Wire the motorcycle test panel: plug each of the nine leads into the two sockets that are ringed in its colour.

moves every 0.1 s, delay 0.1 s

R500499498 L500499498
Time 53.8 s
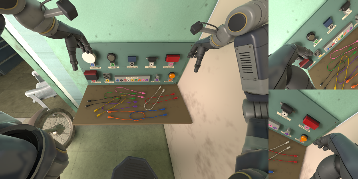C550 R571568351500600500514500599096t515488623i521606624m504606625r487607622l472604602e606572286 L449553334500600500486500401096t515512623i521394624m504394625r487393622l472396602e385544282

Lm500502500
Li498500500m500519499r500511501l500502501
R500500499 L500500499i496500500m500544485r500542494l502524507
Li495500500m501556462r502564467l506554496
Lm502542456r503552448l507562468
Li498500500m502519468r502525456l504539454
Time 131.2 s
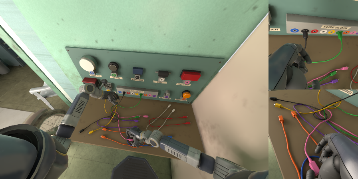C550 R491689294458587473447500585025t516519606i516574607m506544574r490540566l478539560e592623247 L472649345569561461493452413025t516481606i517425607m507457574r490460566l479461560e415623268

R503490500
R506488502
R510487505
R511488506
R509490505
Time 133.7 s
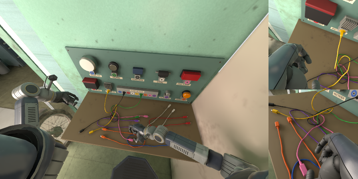C550 R496680297458587474447500585025t516519606i516574607m506544574r490540566l478539560e598618250 L409630333570571489539450423025t516481606i517425607m507457574r490460566l479461560e402617251

R501499499 L459486490498492503500e486486495
L465488491499493503500e489489496
L476491493500495503500e492492497
L486494496500496502500
L494497498
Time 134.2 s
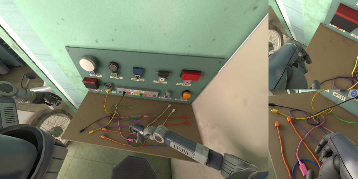C550 R496680297458587474447500585025t516519606i516574607m506544574r490540566l478539560e598618250 L390624329567574496551450430025t516481606i517425607m507457574r490460566l479461560e395610248

L499499498
hold
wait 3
L502499499
L503499499
hold
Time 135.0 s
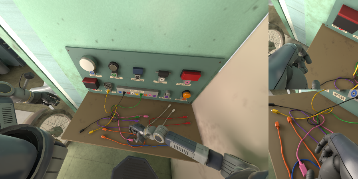C550 R496680297458587474447500585025t516519606i516574607m506544574r490540566l478539560e598618250 L389624329567574497552451430025t516481606i517425607m507457574r490460566l479461560e394609248

hold
hold
R500495503501500501500 L506500501500501501500
R500490509502501501500 L513502505500501502500
R499482517504502502500 L523505510499501504500
R498475524506502503500 L531507514499502506500
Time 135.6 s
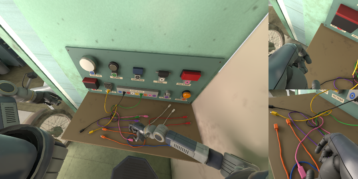C550 R496678299457587475448499585025t516519606i516574607m506544574r490540566l478539560e598618250 L392624330566575496552451430025t516481606i517425607m507457574r490460566l479461560e395610248

R496468530507502504500 L540510518501504507500
R495463533507503504500 L545512519502505508500e508508511
R495460534507504504500 L547513517503506508500e509507510
R495459533508504505500 L548513515503506507500e511509510
R496457530508504506500 L549515513504507505500e514511510
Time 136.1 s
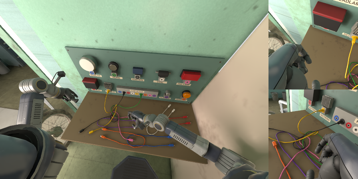C550 R493661316450586487453485587025t516519606i516574607m506544574r490540566l478539560e596618255 L412630339555584493553459425025t516481606i517425607m507457574r490460566l479461560e399614253

R497456529507504506500 L549516511505508505500e515511508
R498455527507504506500 L549516509506508504500e515511506
R498454525507505506500 L548517508506508503500
R500453524507505507500 L548518506505509502500
R501452522506504507500 L548519504505509502500
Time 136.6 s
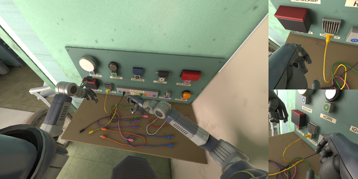C550 R491636333441581503462469587025t516519606i516574607m506544574r490540566l478539560e593617262 L438640346546588493544470415025t516481606i517425607m507457574r490460566l479461560e407620257

R503451521506505507500e500492514 L548519503506509501500e516509502
R505451519506505508500 L548520502506509500500e515508501
R507450517506505509500 L547520500506509500500e516509501
R509451514506505509500 L547520498506510500500e517509500
R510456512505505508500 L547520496505510499500e516507500
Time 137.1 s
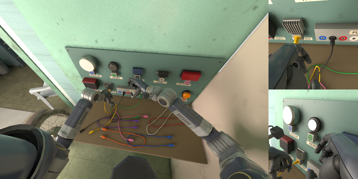C550 R492610345431571516475455586025t516519606i516574607m506544574r490540566l478539560e592613269 L464651348543590494529480406025t516481606i517425607m507457574r490460566l479461560e416625259

R509462509504504507500 L547521494505510498500e515506500
R507473506503503505500 L546521493505510497500e514506499
R505483503502502503500 L545521491505510497500e513506500
R502492501 L545520488505511497500e513505500
R501497499501500501500 L545520486504511497500e512504501
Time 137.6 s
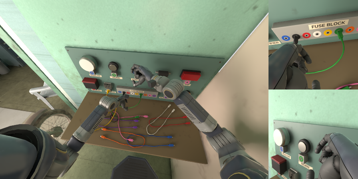C550 R496592351425562525486448584025t516519606i516574607m506544574r490540566l478539560e593611272 L489663346545589494509488401025t516481606i517425607m507457574r490460566l479461560e424629258

L542522485504510497500e511503502
R500500499 L540524485503510496500e510503502
L533523487503508497500e510502503
L525521490502505498500
L516517493501503498500
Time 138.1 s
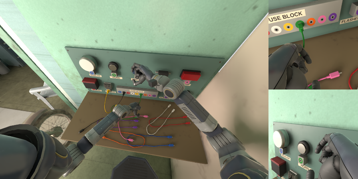C550 R496591351425561526486447584025t516519606i516574607m506544574r490540566l478539560e593611272 L512675338549587490490495401025t516481606i517425607m507457574r490460566l479461560e430631259

L508513496
L503507498
hold
hold
hold
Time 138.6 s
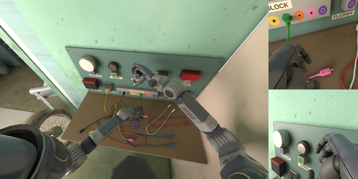C550 R496591351425561526486447584025t516519606i516574607m506544574r490540566l478539560e593611272 L517681337550586490487496401025t516481606i517425607m507457574r490460566l479461560e432631260

hold
L499499499
L498499499
hold
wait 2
L504503500t501496500i500504501
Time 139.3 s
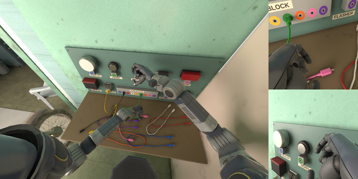C550 R496591351425561526486447584025t516519606i516574607m506544574r490540566l478539560e593611272 L516681337550586490487496401025t516481606i517425607m507457574r490460566l479461560e432631260

L508507499
L512511498i500505500
L514514498501500501500t500498500i501505500
L510514499i501505500
L505511499t500497500i501505500
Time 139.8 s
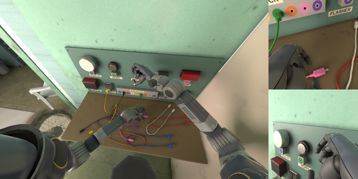C550 R496591351425561526486447584025t516519606i516574607m506544574r490540566l478539560e592611272 L522687337549587490487496401017t517477606i517432608m507457574r490460566l479461560e434631262

L501508499t500497500i500505500
L500505499t500496500i500505500
L500503498t500496500i500505500
Lt501496500i501505500
Lt501497500i501505500
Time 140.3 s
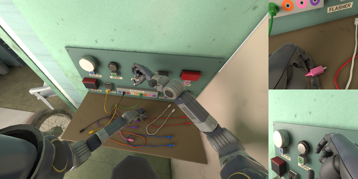C550 R496591351425561526486447584025t516519606i516574607m506544574r490540566l478539560e593611272 L523690337549587490487496401009t517472607i518439608m507457574r490460566l479461560e436631264

Lt501496500i501505500
Lt500496500i500505500
Lt500498500i499500500
Lt501490494i502510493m500500498r500500499l500500499
L499500499t503479486i505520485m500500497r500500497l500500497
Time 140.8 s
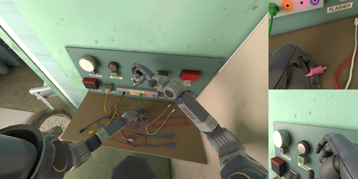C550 R496591351425561526486447584025t516519606i516574607m506544574r490540566l478539560e593611272 L523690337549587490487496401003t518468607i518443608m507457574r490460566l479461560e436631264

Lt504472480i507526478m500500497
Lt503476484i506524481m500500497r500500497l501500497
Lt502478486i505522484m500500497r500500497l501499497
Lt501482489i504519487m500500497
Li504520487m500500497r500500497l500500498
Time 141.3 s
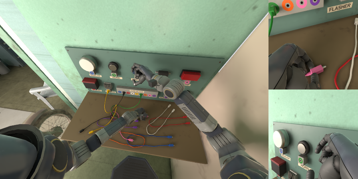C550 R496591351425561526486447584025t516519606i516574607m506544574r490540566l478539560e593611272 L522690337549587490487496401001t519466607i518443608m507457569r491460561l479461555e436632264

L500498499m500500497r500500497l500500498
L500495499t500485491i503517489m500500497l500500498
L500490499499499499500t501485491m500500497r500499497l500499498
L500485499499497499500t501487492i503516489m500500497
L500481499497492498500m500499498r499499499l500499499
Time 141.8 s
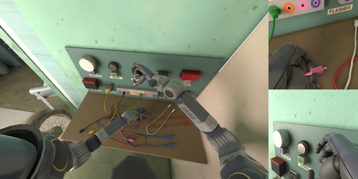C550 R496591351425561526486447584025t516519606i516574607m506544574r490540566l478539560e593611272 L522687337550586490488495401001t518466607i519443609m507457565r491460557l479460552e436632263

L500479500495486496500r499499499l500499499
L502481501494481494500
L503483502493477494500
L503485503492474493500m500499499r500498500l500499500
L504486504491473493500
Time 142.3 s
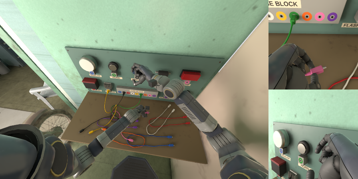C550 R496591351425561526486447584025t516519606i516574607m506544574r490540566l478539560e592611272 L524677338559581499520485403002t518467607i518443609m507456563r490459556l478459551e440633258

L505487506491473493500t501483490i504519487
L506487508491474492500t501485491i504517488r500499499e505494530
L507488508491474492500t502482489i505520485e508493531
L507489509491473492500l500500499e512492530
L507491510491473493500
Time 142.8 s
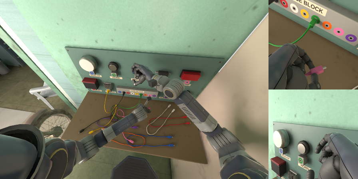C550 R496591351425561526486447584025t516519606i516574607m506544574r490540566l478539560e593611272 L527670343566573518559464428002t518467607i518443609m507455562r490457556l478458551e444631269

L506492511491474493500t502479486i505522482
L506493513491475493500t501483490i504519486m500500499
L505495514492476493500t501487492i504516489
L504496515494481494500i503516489
L503497515495486496500m500500501
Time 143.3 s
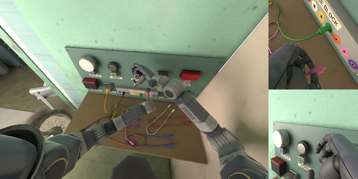C550 R496591351425561526486447584025t516519606i516574607m506544574r490540566l478539560e592611272 L530667351562569537578447468002t518467607i518443609m507455562r490457555l478458550e454626282

L502498512497492498500
L501499508499496499500
L500500504
hold
L499499499
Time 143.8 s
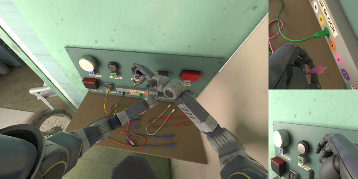C550 R496591351425561526486447584025t516519606i516574607m506544574r490540566l478539560e592611272 L531667356560569541580443479002t518467607i519443609m507455563r490457555l478458550e458623287

hold
L499499500
L499500505499498500500
L500500511497496500500
L502498515496495500500
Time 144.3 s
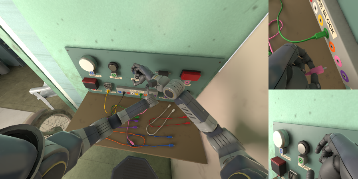C550 R496591351425561526486447584025t516519606i516574607m506544574r490540566l478539560e592611272 L531667358559569541580443481002t518467607i519443609m507455563r490457555l478458550e459622288

L502498517496495500500
L501499514497496500500
L501499510498497500500
L500498508496495501500
L501497508494492501500
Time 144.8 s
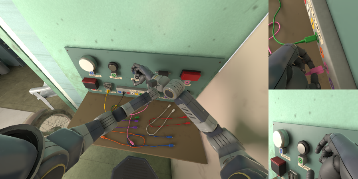C550 R496591351425561526486447584025t516519606i516574607m506544574r490540566l478539560e592611272 L532667366555572541581442492002t518466607i519443609m507455563r490457555l478458550e465617294

L501497511495491501500t502484491i504519486l501500501
L501498512496493501500t503481489i505522483
L501498511t504478486i506524480
L500498509t505476484i506526478
Lt506473481i507527474
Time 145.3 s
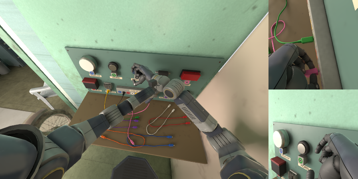C550 R496591351425561526486447584025t516519606i516574607m506544574r490540566l478539560e592611272 L533666370549576541583444505002t515466607i518443609m507455563r490457555l478458551e472610299

Lt507472480i508528473
L499498499
L499498497
L499499497500500500500t507474481i507528474
L499499497t506477485i506525479m500500499l500500499
